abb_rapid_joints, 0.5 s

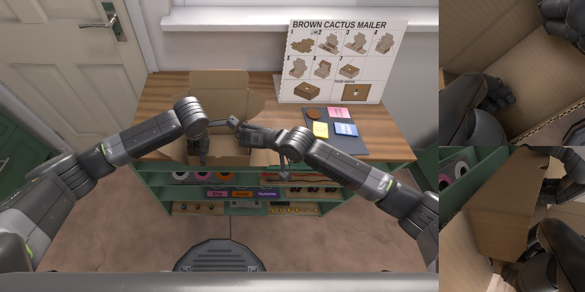R joints 34 42 -58 104 41 -32 -51, 497 -99 825, 73 0 -68, 0 100 0, 0, tips 15 40 124, 21 53 125, 4 54 125, -12 54 122, -27 50 109. L joints 50 22 -66 99 40 -93 63, 418 51 821, -39 -1 -92, -92 0 39, 60, tips 15 -9 124, 21 -84 125, 4 -84 125, -13 -85 122, -28 -87 109. Torso joints 320. Base. Head 0 55. Camera 72 -1 1400, 56 0 -83, 0 -100 0
T_ROB_R: MoveAbsJ [34.1,41.6,-58.1,104.2,40.9,-32.1,-50.9], vmax, fine, tool0;
T_ROB_R: g_MoveTo 0.0;
T_ROB_R: Set_thumb [15.2,40.3,123.5];
T_ROB_R: Set_index [20.7,52.7,124.6];
T_ROB_R: Set_middle [4.2,53.6,124.9];
T_ROB_R: Set_ring [-12.3,53.8,121.6];
T_ROB_R: Set_little [-27.4,50.5,108.8];
T_ROB_L: MoveAbsJ [50.0,22.5,-65.8,98.5,40.5,-93.0,63.1], vmax, fine, tool0;
T_ROB_L: g_MoveTo 60.0;
T_ROB_L: Set_thumb [14.6,-9.1,124.4];
T_ROB_L: Set_index [21.3,-83.9,125.1];
T_ROB_L: Set_middle [4.4,-84.3,125.4];
T_ROB_L: Set_ring [-12.9,-84.9,121.6];
T_ROB_L: Set_little [-27.5,-87.0,109.1];
Set_torso [320.3];
Set_base [0.0,0.0,0.0];
Set_head [0.0,55.0];

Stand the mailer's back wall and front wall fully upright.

T_ROB_R: MoveAbsJ [23.3,39.5,-52.6,105.0,22.7,-23.3,-49.6], vmax, fine, tool0;
T_ROB_R: Set_thumb [17.2,61.3,114.5];
T_ROB_R: Set_index [19.7,39.7,118.6];
T_ROB_R: Set_middle [4.5,47.6,121.9];
T_ROB_R: Set_ring [-11.8,50.7,120.2];
T_ROB_R: Set_little [-27.1,50.3,108.7];
T_ROB_L: MoveAbsJ [49.7,22.1,-66.1,97.1,40.9,-92.9,62.6], vmax, fine, tool0;
T_ROB_L: g_MoveTo 68.6;
T_ROB_L: Set_thumb [14.4,-10.0,124.4];
T_ROB_L: Set_index [22.3,-103.0,124.1];
T_ROB_L: Set_middle [4.5,-84.4,125.4];
T_ROB_L: Set_ring [-12.9,-85.0,121.6];
T_ROB_L: Set_little [-27.2,-86.7,109.3];
Set_base [-0.1,0.0,0.0];
